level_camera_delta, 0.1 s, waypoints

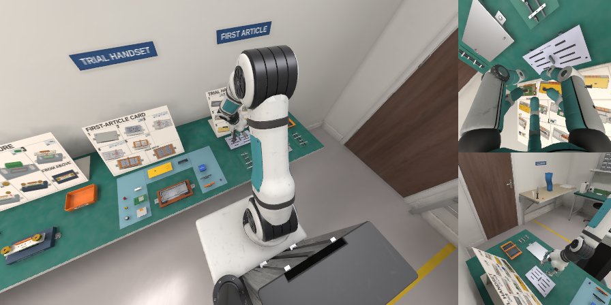R 79 682 641, 36 87 35, -45 -16 88, 46, tips 0 -31 146, 29 -10 147, 18 25 146, -18 25 147, -29 -10 147. Base. Camera 832, 0 82 57, 100 0 0

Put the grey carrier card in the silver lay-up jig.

R500511500500500500499t500500500i500500500m500500500r499500500l500500500 B500500500
